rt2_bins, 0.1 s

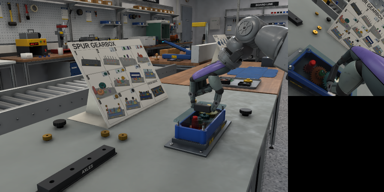R 621 -23 936, 0 3 -100, 94 33 1, 21, tips 14 17 122, 14 73 123, 7 32 70, -8 29 64, -17 31 57. Base. Camera 206 507 1137, 77 -59 -25, -62 -79 -2

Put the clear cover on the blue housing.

0 128 128 126 128 128 128 239 128 128 128 128 128 128 128 128 128 128 128 128 128 128 128 128 128 128
